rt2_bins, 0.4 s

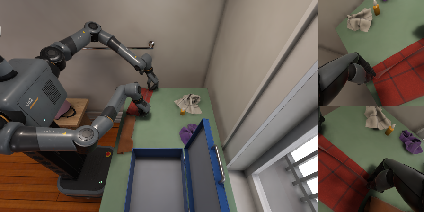R 501 181 27, -42 8 -90, 90 -10 -43, 0, tips 16 39 125, 24 50 125, 6 49 126, -13 47 121. L 535 408 32, -42 -2 -91, -90 10 41, 0, tips 14 -50 121, 24 -54 125, 6 -74 124, -15 -74 121. Base. Camera 666 -450 825, -5 65 -76, 100 5 -2

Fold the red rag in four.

0 134 126 127 123 113 130 255 127 112 132 129 142 131 128 140 130 127 138 129 131 126 126 134 112 126 177 127 162 132 130 107 130 128 134 128 128 134 128 128 128 128
